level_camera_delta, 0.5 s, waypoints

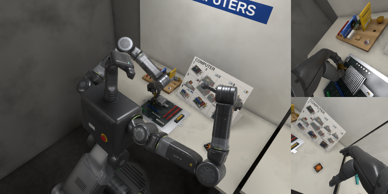R 367 776 707, 0 100 0, 69 0 72, 96, tips 15 -12 123, 21 106 124, 4 106 125, -13 107 122, -28 104 102. L 76 1043 1119, 0 100 0, 42 0 -91, 19, tips 16 -31 123, 23 -65 124, 6 -65 125, -10 -40 64, -21 -39 58. Base. Camera 1110, 0 69 72, 100 -1 0

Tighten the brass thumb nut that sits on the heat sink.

R500500500 L500500500499608500485t500492498i500505499m500505499r500500495l500499496 B500500500
